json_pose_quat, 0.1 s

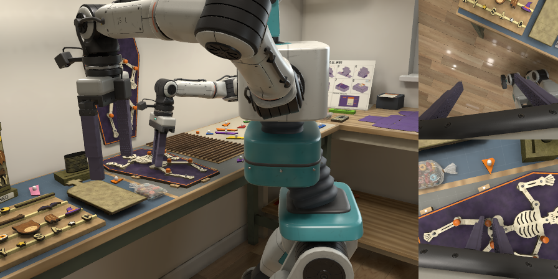R 470 -216 36, 16 13 -98, 62 -79 0, 21. L 360 362 237, 0 0 -100, 0 -100 0, 128. Base. Camera 31 1057 478, 19 -95 -27, -98 -18 -4
{"right": {"position": [0.470, -0.216, 0.036], "rotation": [0.034, -0.940, -0.325, -0.094], "gripper": 0.021}, "left": {"position": [0.360, 0.362, 0.237], "rotation": [0.000, 1.000, 0.001, 0.000], "gripper": 0.128}, "base": [0.000, 0.000, 0.000]}

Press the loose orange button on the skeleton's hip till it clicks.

{"right": {"position": [0.472, -0.215, 0.041], "rotation": [0.035, -0.941, -0.324, -0.094], "gripper": 0.020}}
